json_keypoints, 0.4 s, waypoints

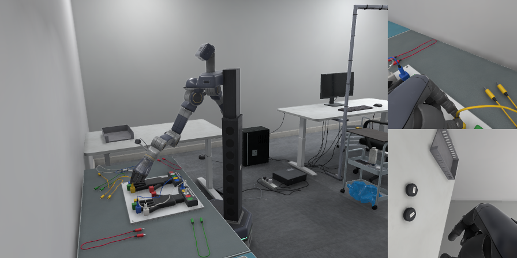R 321 -446 1074, 20 -61 -76, 95 31 0, 11, tips 15 28 124, 15 65 125, 6 44 74, -10 40 66, -21 39 59. L 240 733 835, 50 9 -86, 17 -99 0, 0, tips 15 -38 125, 17 -55 126, 6 -44 70, -10 -41 62, -21 -40 56. Base. Camera -558 1873 1451, 35 -90 -25, -93 -35 -4
{"right": {"points": [297.4, -372.7, 1166.0, 306.3, -451.2, 1074.3, 336.1, -441.6, 1074.3], "thumb": [15.0, 28.1, 124.3], "index": [15.1, 65.2, 125.3], "middle": [6.1, 43.6, 74.3], "ring": [-10.2, 40.1, 65.8], "little": [-21.3, 38.7, 59.2]}, "left": {"points": [179.1, 722.9, 938.5, 241.2, 723.2, 835.4, 237.8, 742.9, 835.4], "thumb": [15.4, -37.6, 125.0], "index": [16.6, -54.9, 126.4], "middle": [6.3, -43.7, 69.6], "ring": [-10.1, -40.9, 62.1], "little": [-21.4, -39.7, 55.9]}, "base": [0.0, 0.0, 0.000]}

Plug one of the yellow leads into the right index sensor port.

{"right": {"points": [297.4, -371.9, 1166.4, 305.8, -450.6, 1074.9, 336.4, -440.7, 1074.8], "thumb": [15.3, 28.4, 124.4], "index": [14.8, 65.4, 125.2], "middle": [6.1, 43.8, 73.7], "ring": [-10.3, 40.0, 65.7], "little": [-20.9, 38.7, 59.2]}, "left": {"points": [179.9, 722.9, 938.9, 242.2, 723.3, 835.8, 238.8, 743.0, 835.8], "thumb": [15.2, -49.2, 121.0], "index": [18.5, -41.9, 121.4], "middle": [6.3, -43.7, 67.0], "ring": [-10.1, -40.9, 59.5], "little": [-21.4, -40.2, 54.4]}}
